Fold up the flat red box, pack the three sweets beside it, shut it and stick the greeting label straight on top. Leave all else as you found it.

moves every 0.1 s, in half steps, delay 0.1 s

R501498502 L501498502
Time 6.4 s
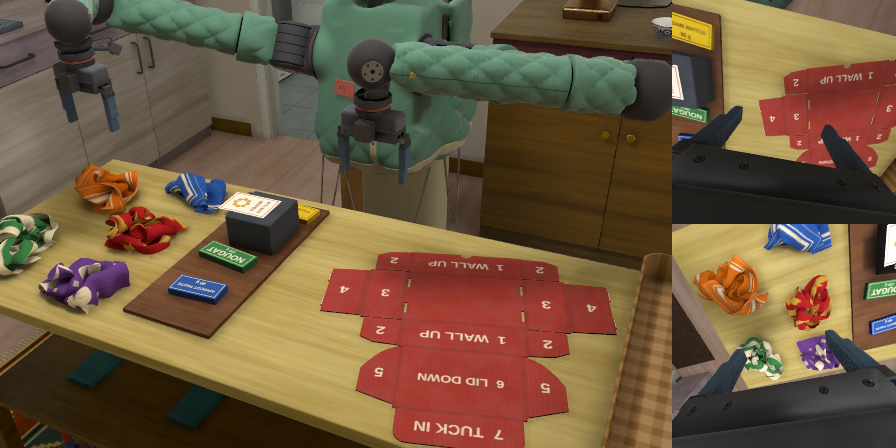C531 R365647594500600500587500451110e337610716 L510659548500600500587500451110e634623556

R501494502 L501494502
R501484502e502490488 L501484502e491490495
R501470502e502474488 L501470502e491474495
R503456503e501464487 L501458504e491464495
R503448503e501462487 L501450504e491460495
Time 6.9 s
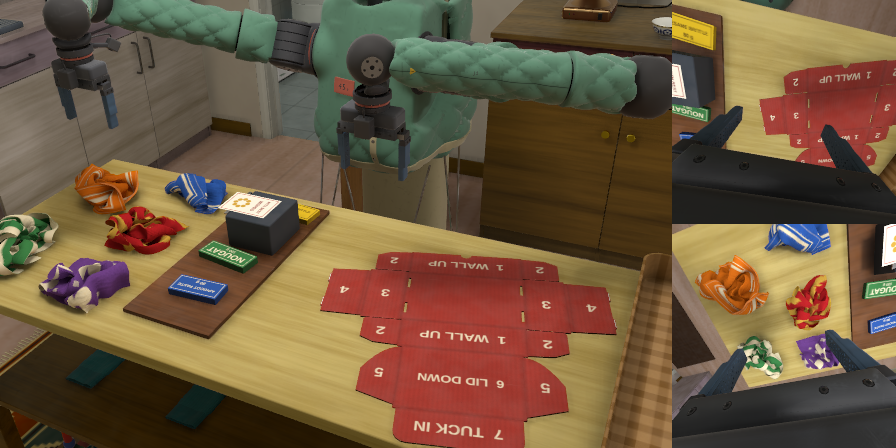C531 R365644594500600500587500451110e337607716 L510656548500600500587500451110e634620556

R501450502e501462487 L501450502e491460495
R501456502e501462487 L501454502e491462495
R501458502e501462487 L501458502e491464495
R501458502e501462487 L501458502e491464495
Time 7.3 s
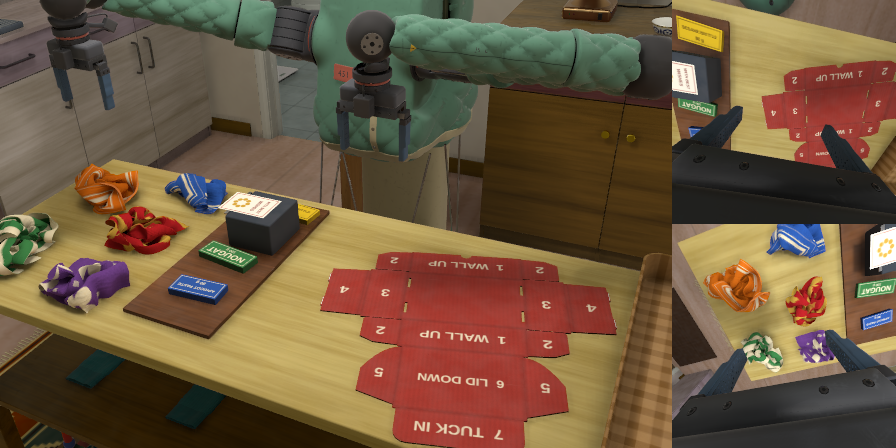C531 R365634594500600500587500451110e337598716 L510646548500600500587500451110e634611556

R501460502e499464487 L501458502e491464495
R501454502e501460487 L501454502e491460495
R501456502e501462487 L501458502e491460495
R501456502e501462487 L501458502e491460495
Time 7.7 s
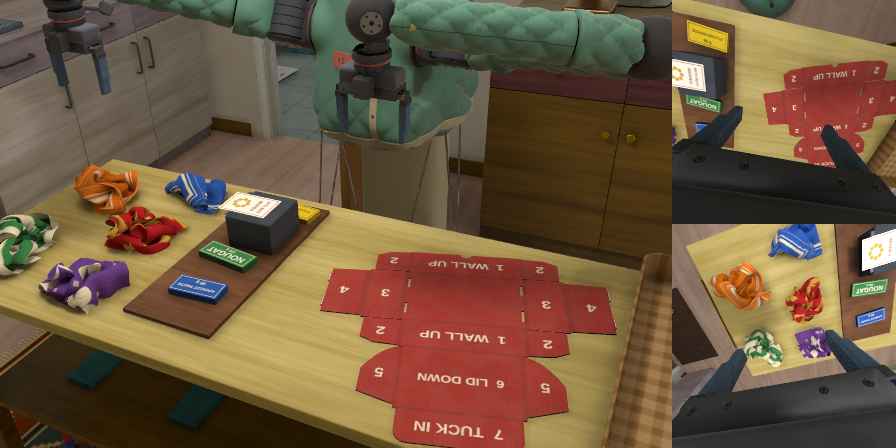C531 R365625594500600500587500451110e337590716 L510638548500600500587500451110e634603556

R501456504e501462487 L501456502e491462495
R501456504e501462487 L501456502e491464495
R501460502e501464487 L501458504e491464495
R501460502e501464487 L501460504e491464495
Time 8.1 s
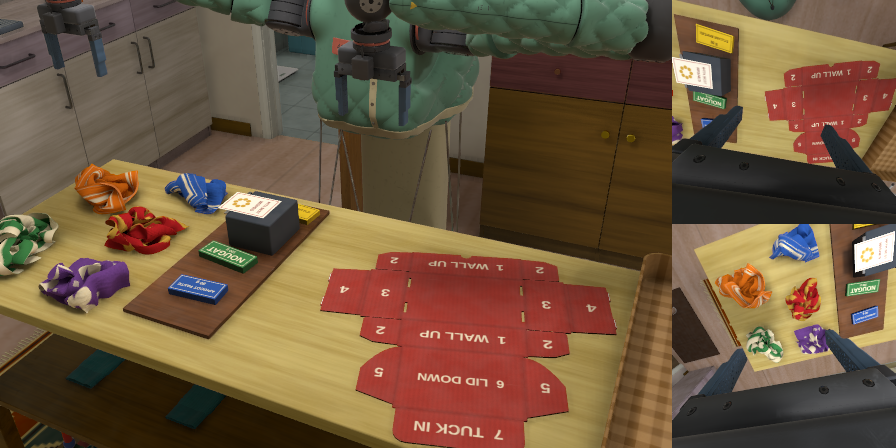C531 R365616594500600500587500451110e337581716 L510629548500600500587500451110e634594556

R501462502e501466487 L501462502e491466495
R501466502e499466487 L501466502e491468495
R503476501e499472487 L501476502e493472494
hold
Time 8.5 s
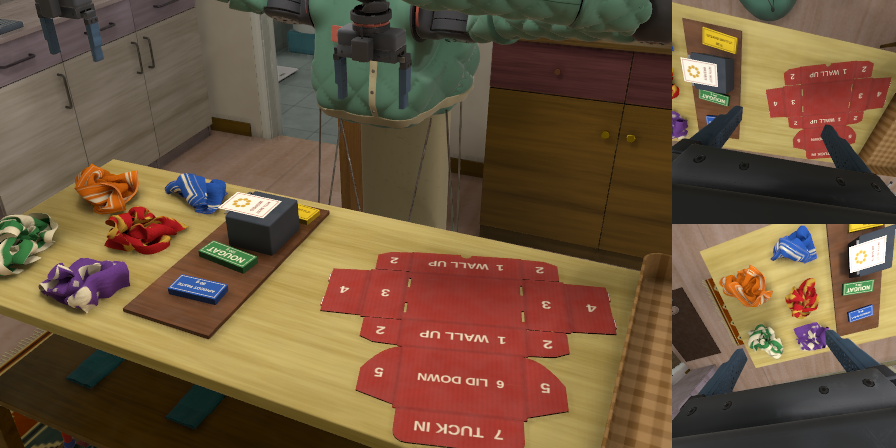C531 R365609594500600500587500451110e337573716 L510621548500600500587500451110e634586557

hold
R499498503
hold
hold
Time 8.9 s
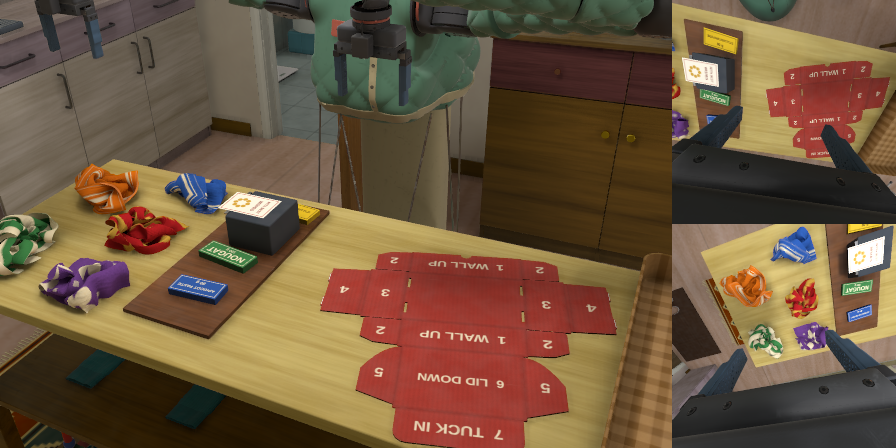C531 R365608594500600500587500451110e337571716 L510621548500600500587500451110e634584556

B500501502
B499507511
B498516527
B497526544
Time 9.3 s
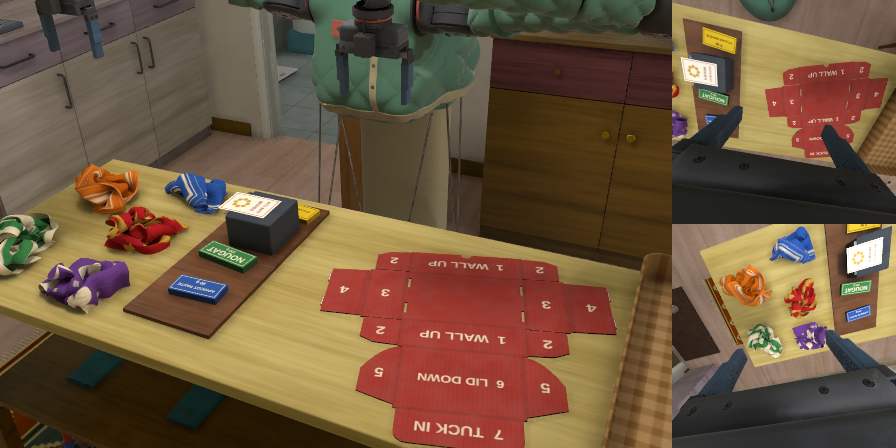C531 R367608592500600500588500452110e338571713 L512620548501600500588499452110e638584558

B496533557
B495537562
B495537563
B496532555
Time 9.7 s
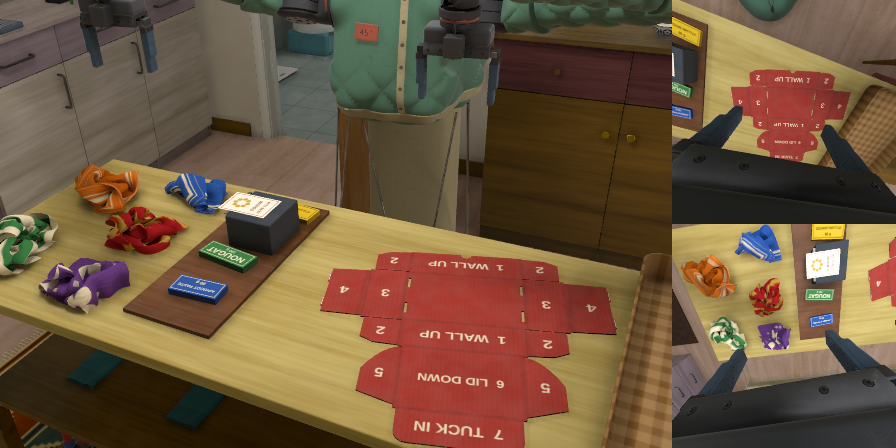C531 R402608563500600500594500466110e353571679 L553621542500600500594500466110e674585573

B497524543
B498516528
hold
hold
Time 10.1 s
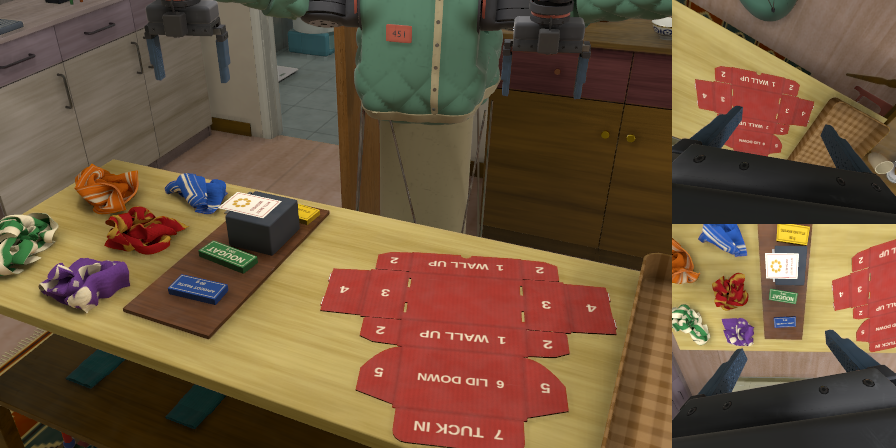C531 R433607545499600500598501478110e369572655 L584620544500600500598500478110e700584588

hold
hold
hold
hold
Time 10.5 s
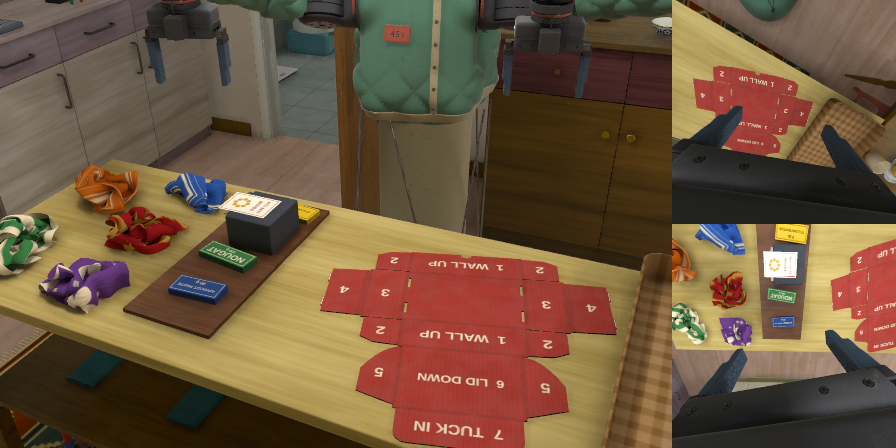C531 R432608545500600500598500479110e370571653 L584620544500600500598500479110e701584589

hold
R499498503
hold
hold
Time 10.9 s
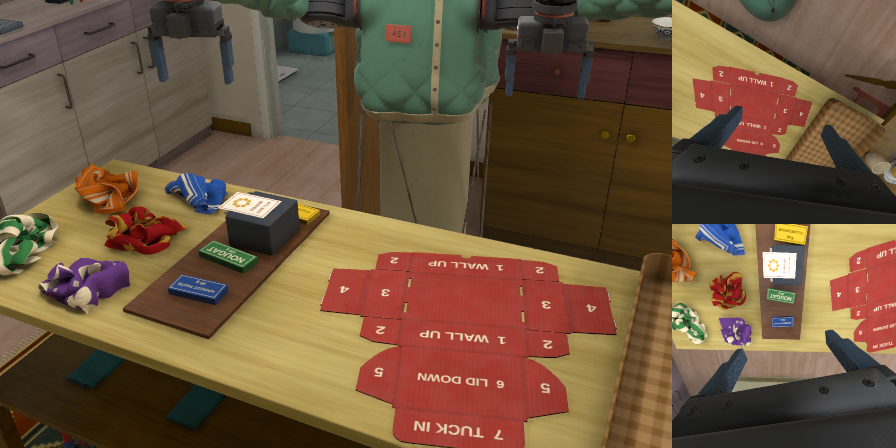C531 R433608545500600500598500479110e370571653 L585620544500600500598500479110e701584589

R527516498
R555538493
R577554487
R584560484500498500497e531506438
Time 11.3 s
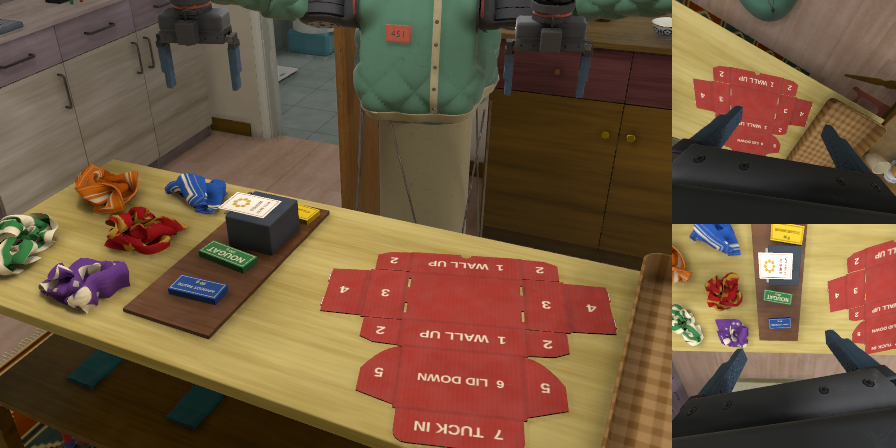C531 R438612544500600500598500479110e371572650 L584620544500600500598500479110e701584589

R588562484e536504434
R585560486500500500496e536510434
R585560487e539514431
R585560486e540516432
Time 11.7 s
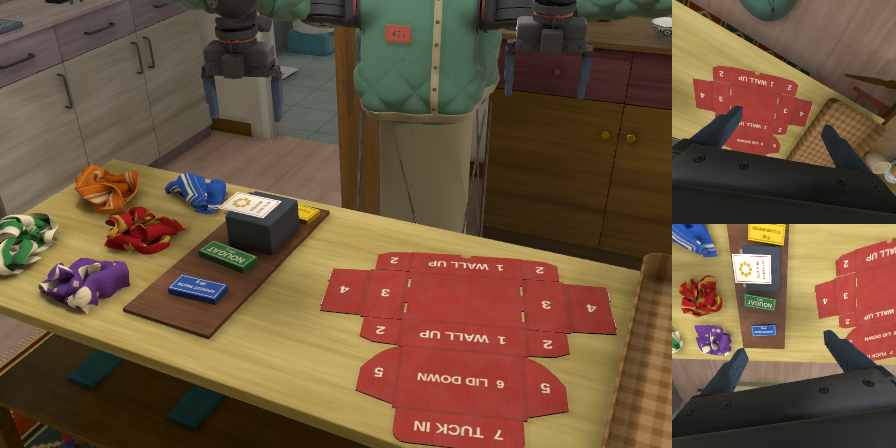C531 R456625540499600501598501479106e377573639 L584620544500600500598500479110e701584589

R585562486e544516431
R587562485499498498500
R587562485
R582560484497498499497
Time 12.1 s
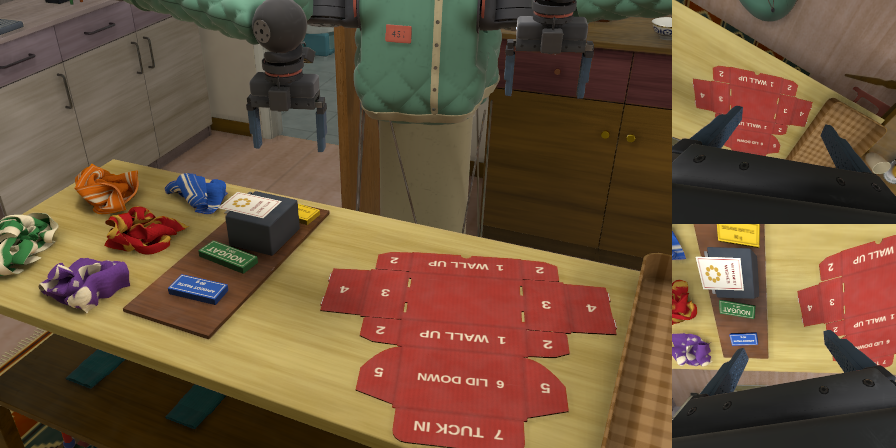C531 R474639536500600501598500480106e385575625 L585620544500600500598500479110e701584589

R583562486e556524430
R585562486500500500496e561522431
R583560486e563526432
R585562486e567536430
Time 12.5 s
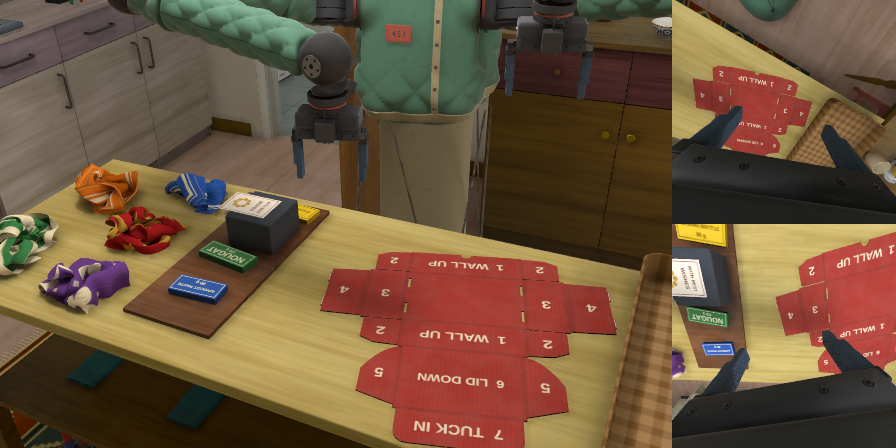C531 R492653532500600500598500480102e396579612 L585620544500600500598500479110e701584589

R584562484e567536435
R582560484e568536438
R575554487499498498500e566538444
R563544490499498498497e557534454
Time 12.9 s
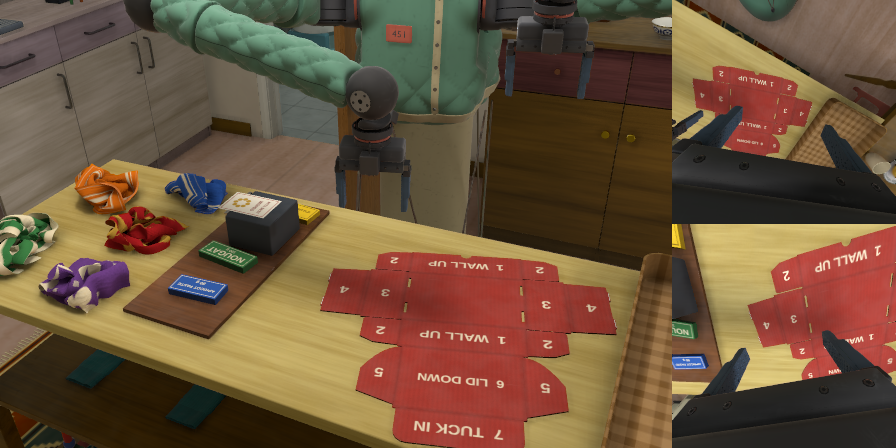C531 R511666528500600501598501480102e409584599 L585620544500600500598500479110e701584588

R535524495
R512506502497500499497
hold
R497496503500500500500
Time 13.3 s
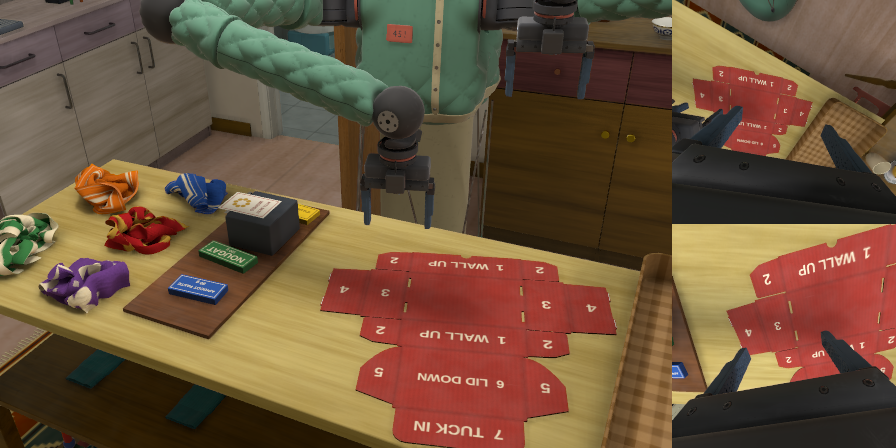C531 R519673526500600500598500481099e416588594 L585621544500600500598500479110e701584588

hold
hold
hold
hold
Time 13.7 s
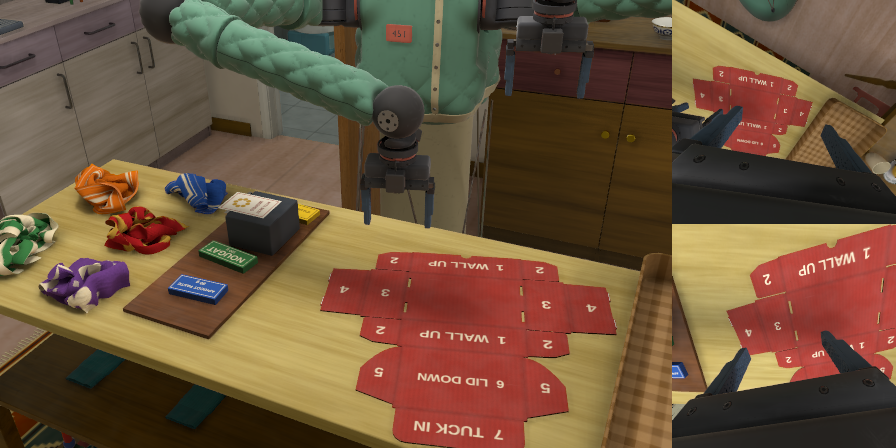C531 R519673526500600500598500481099e416588594 L585620544500600500598500479110e701584588

hold
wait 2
R499496503
R500494504
hold
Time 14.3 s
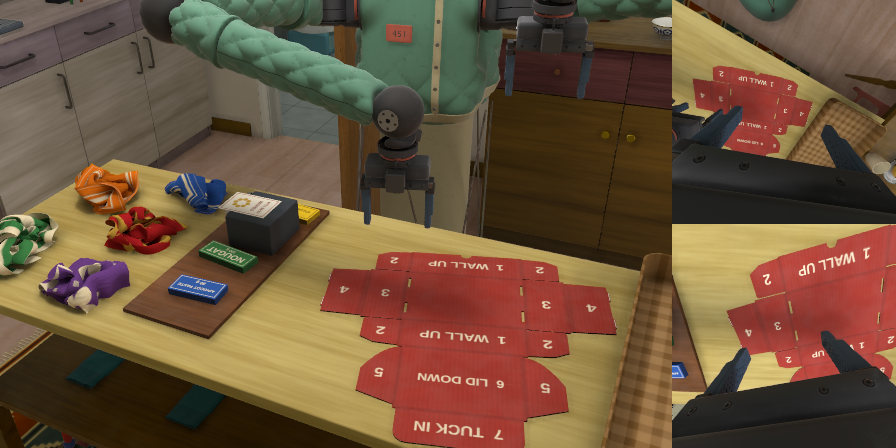C531 R519673526500600500598500481099e416588594 L585620544500600500598500479110e701584588

hold
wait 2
L497498499498500501500
L495500493496502501500
L492502486493504503500
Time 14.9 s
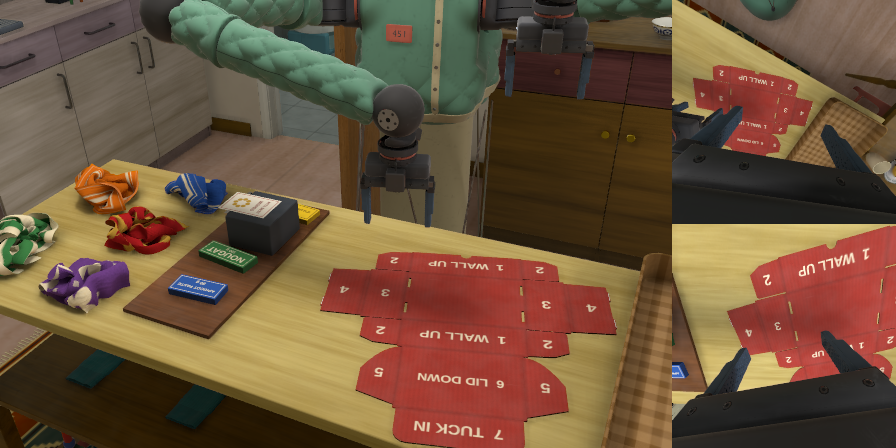C531 R519673527500600500598500481099e416587594 L585621543500600499598500479110e701584588

L489504477490506506500
L486506469488506507500
L484506461483508507500e492508490
L483506453480512508500e493506492
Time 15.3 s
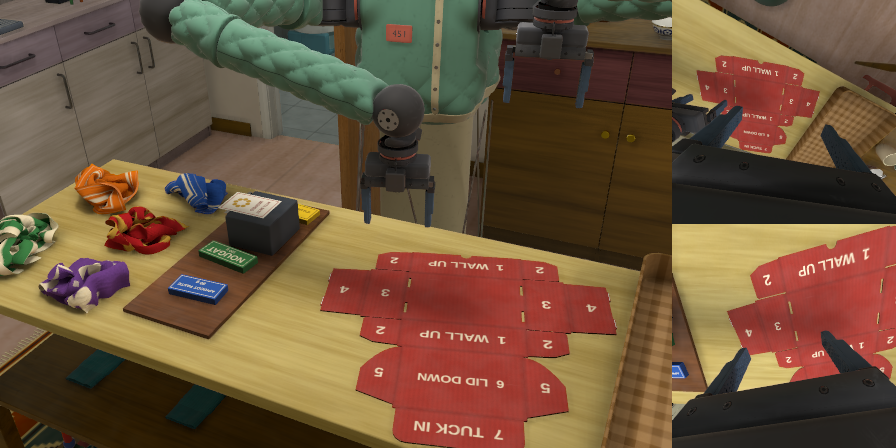C531 R519673527500600500598500481099e416587594 L582622537495600492597502474110e701586588

L480506445478514509500e494508491
L480506439473516509500
L479504431469518508500
L479502426466520507500e496520489
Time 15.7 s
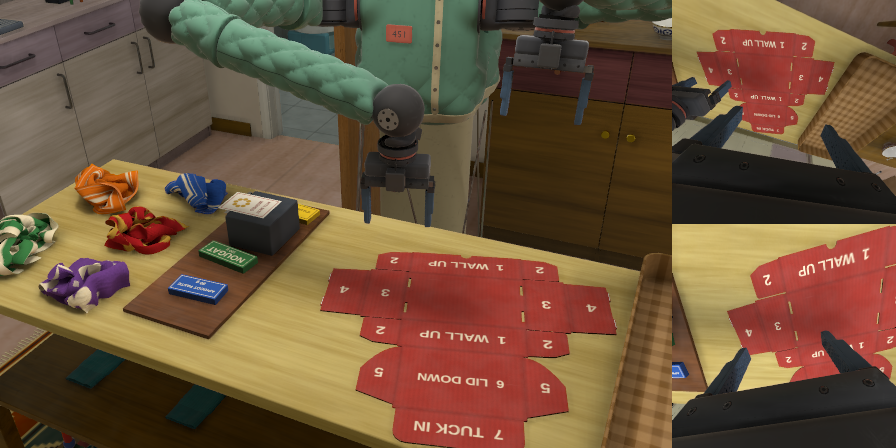C531 R519673527500600500598500481099e416587594 L578624525488596476593503463110e700586587

L477500421462524507500e494516490
L476496419459526506500e494516490
L477490415454528503500e494518490
L477484415451532500500e494518490
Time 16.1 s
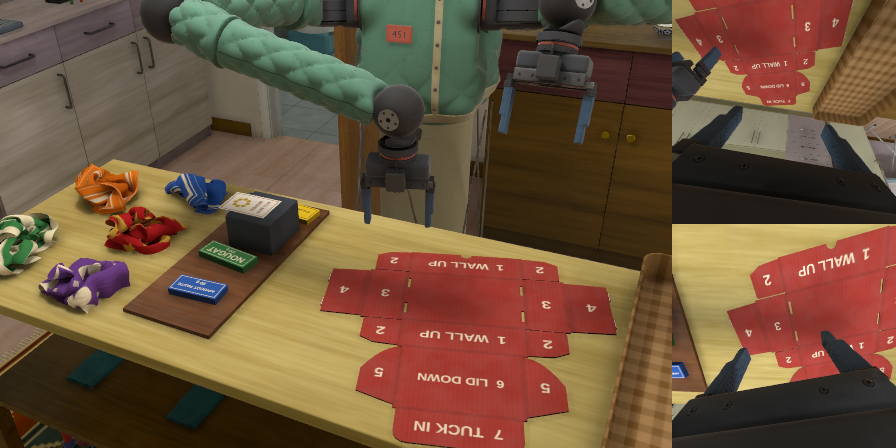C531 R519673527500600500598500481099e416588594 L574625507477586454585495448110e700589586

L476482419449534497500
L474478420445536492500
L474476424439538488500
L471474432438540484500
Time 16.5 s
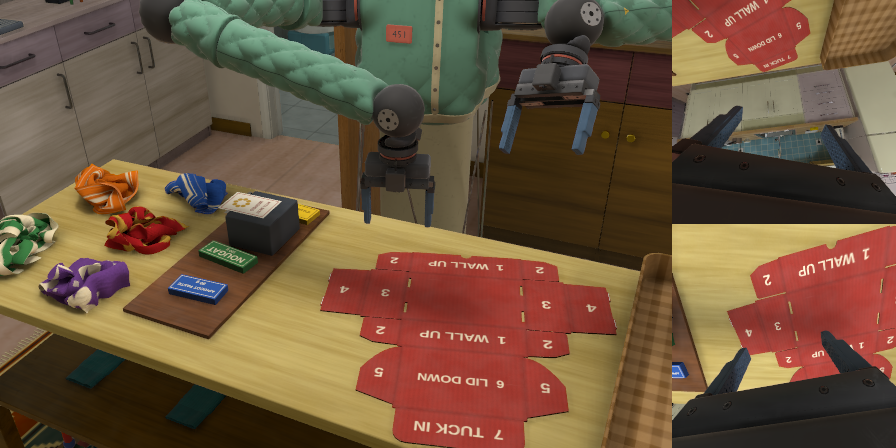C531 R519673527500600500598500481099e416588594 L569621489465565432569469434110e700593585

L471472443437540482500
L468472452435544477500e494522490
L467476466432546471500e491522488
L463480478429546468500e494524490
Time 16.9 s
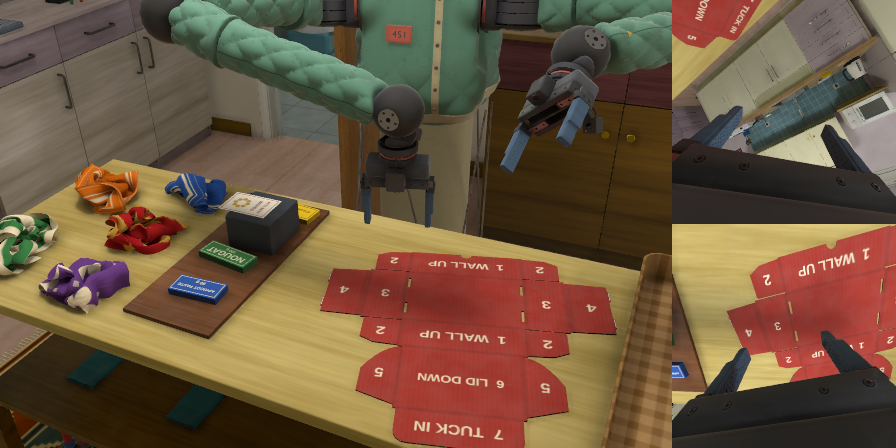C531 R519673527500600500598500481099e416588594 L563616477450537422541431441110e700598584

L460488492428546464500e488526486
L457494504425546459500e490528487
L455496518425548457500e488526486
L452500530421550452500e484526483
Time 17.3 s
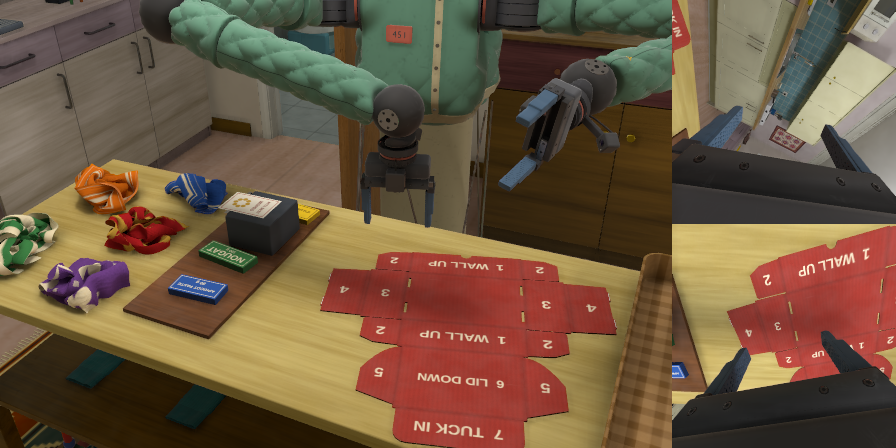C531 R519673527500600500598500481099e416588594 L554615475430513429502402480110e699601583

L450508542418550451500
L450512548415552448500
L453520555412552447500
L458524558408554448500
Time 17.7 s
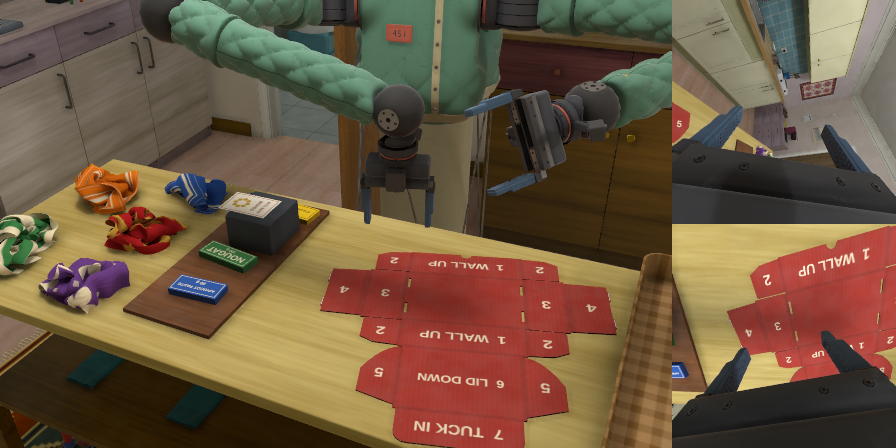C531 R519673527500600500598500481099e416587594 L544618484411507455470416545110e698604581

L467538556411552449500
L477546555412552451500
L486556551414554452500
L496564545419556453500
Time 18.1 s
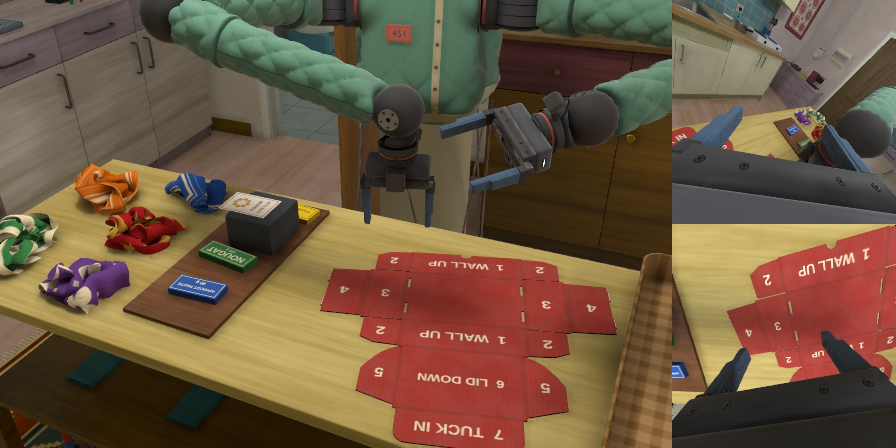C531 R519673527500600500598500481099e416587594 L538627495404520483478475594110e695606579

L506568536424556455500
L517572528429556457500
L526574522434556458500
L536572514437556456500
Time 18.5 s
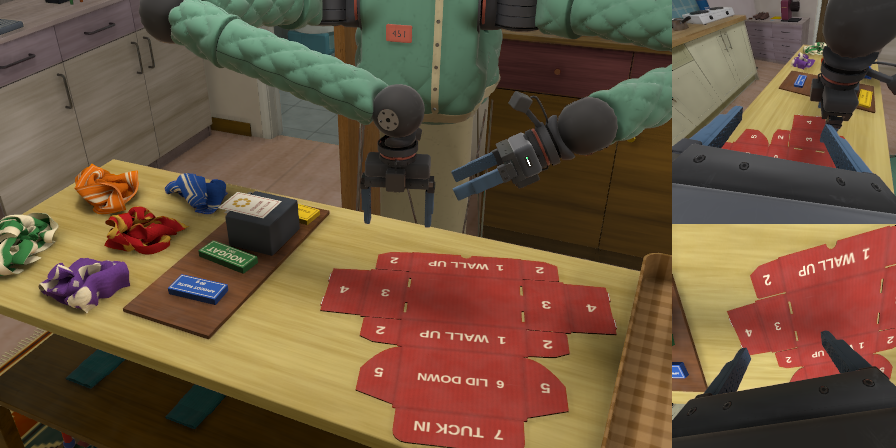C531 R519673527500600500598500481099e416587594 L541643502412547503520531593110e692608576

L543566504444552458500e475508480
Re508516493 L548562500451552459500e476516482
L552560494457550461500e475516480
L554552489461548462500e475508480
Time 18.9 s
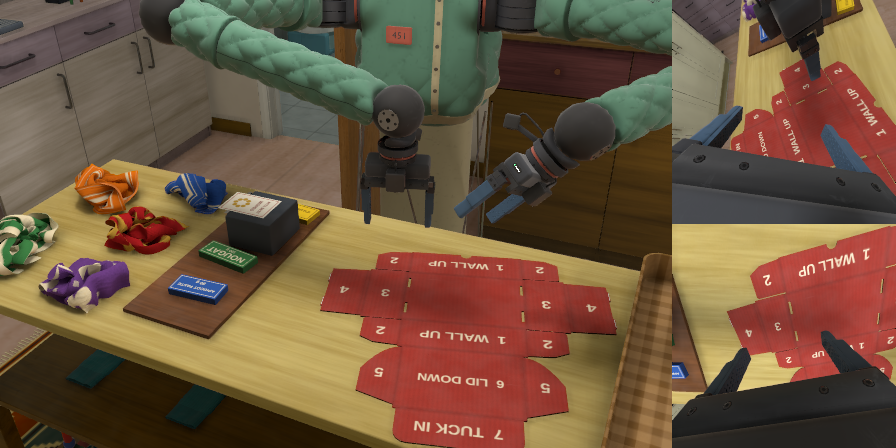C531 R519672527500600500598500481099e416588594 L551657502433573510563550559110e689609574

L556546489465546462500e475514480
L555536487471544464500e478510483
L554532485476538467500e478512483
L552524484478536468500e476510482
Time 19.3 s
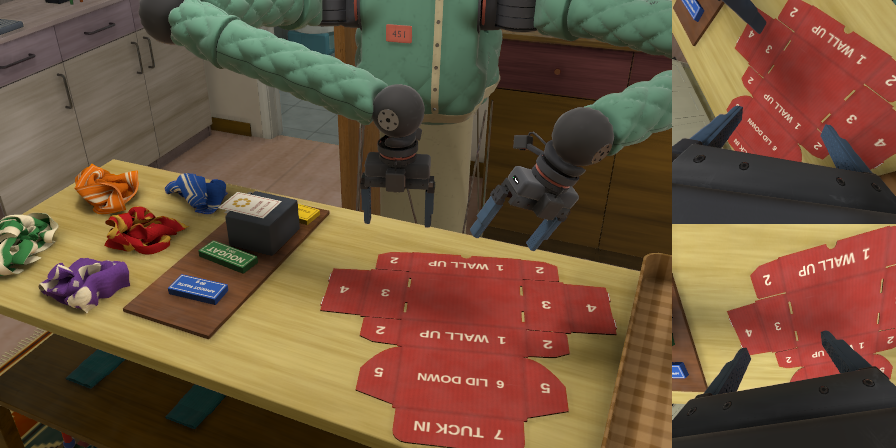C531 R519673527500600500598500481099e416588594 L563668499457590508589540522110e687610572

Re508516493 L547518483484532470500e478508483
R497498503 L543514485487528473500e479508485
Re510506492 L540506486489526477500e480506487
L535508490492522480500e485510489
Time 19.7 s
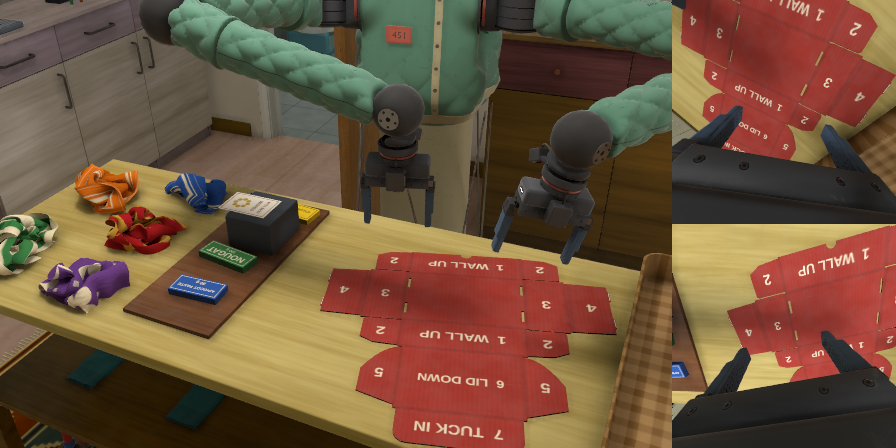C531 R519673527500600500598500481099e415588594 L573672495478598505598522496110e685610571

L529502491493516481500e485508489
L523504493494512485500e485510489
L515500494496510489500e485508489
L511498496499508492500
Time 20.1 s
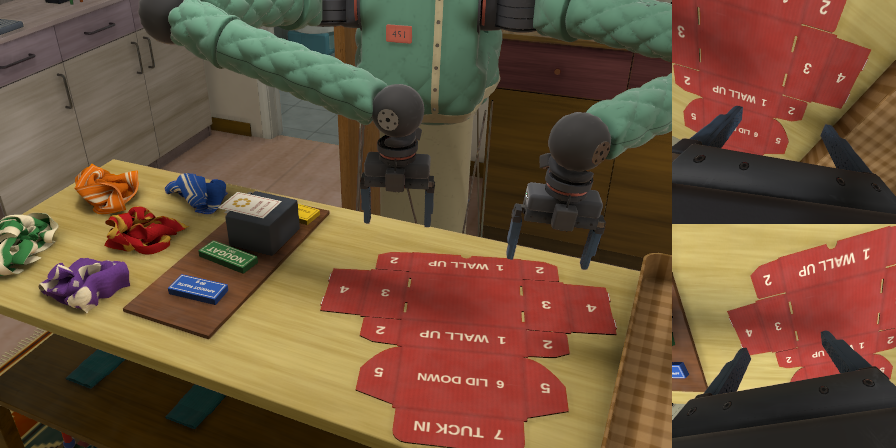C531 R519673527500600500598500481099e416588594 L579673492490600502598510484110e684611570

hold
L501496502
hold
hold
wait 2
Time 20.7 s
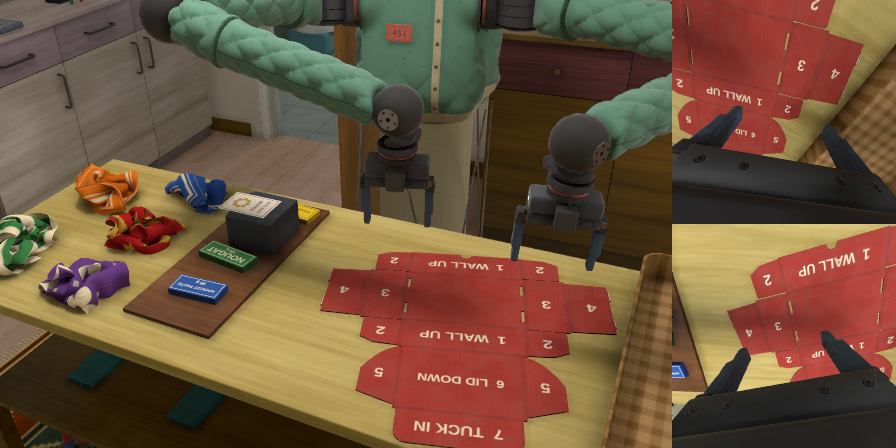C531 R519673527500600500598500481099e416587594 L580673492493600502598507481110e684611570

hold
L498492505
hold
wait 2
R501524497 L502526495500500500483
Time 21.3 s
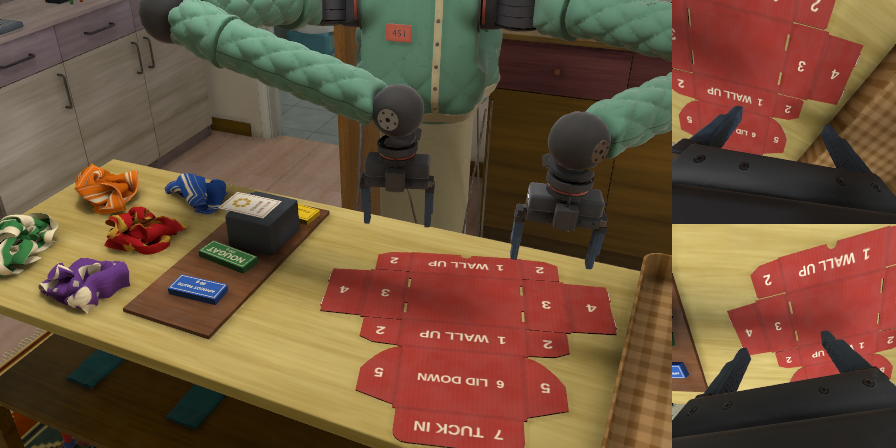C531 R519673527500600500598500481099e416587594 L580673492493600502598507481110e684610570

R501552491 L507558486497500499460
R501576487 L511582478
R502582484 L511590474500500500460
R503588486e524554480 L513594473500500500478
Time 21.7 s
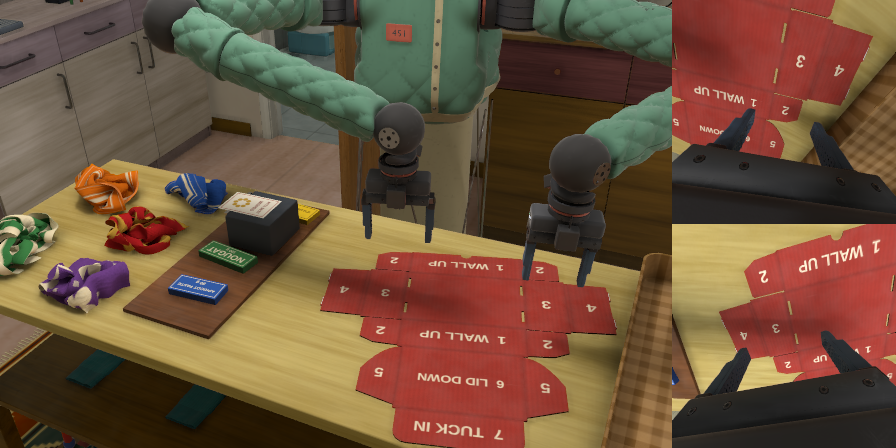C531 R520682525500600500598500481099e417593592 L582684489493600501598507481070e683615569

R502584488 L513588478498500501491e474538484
R501572493 L509574486e474530484
R499566498 L504558490e475530486
R497554499 L501544497e475532486
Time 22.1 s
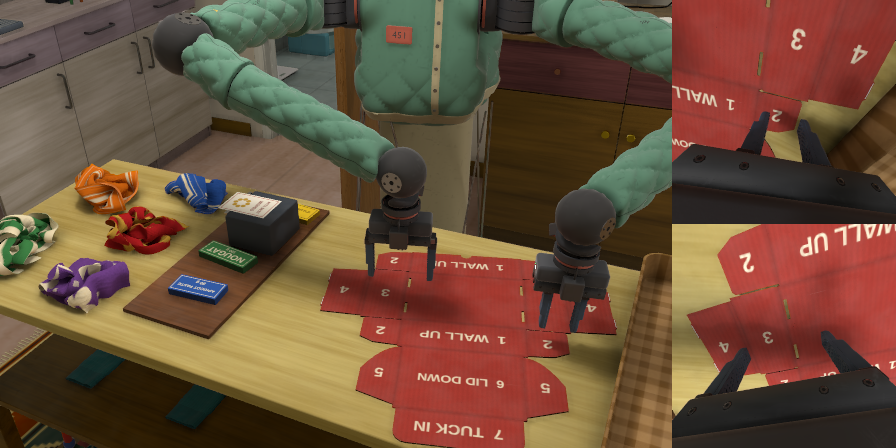C531 R520701522500600501598500481099e421603589 L584703484493600501598507481040e680622568

R498540501 L498528501
R501528502 L494512502
R501518502 L489504504
R499518503 L486506503
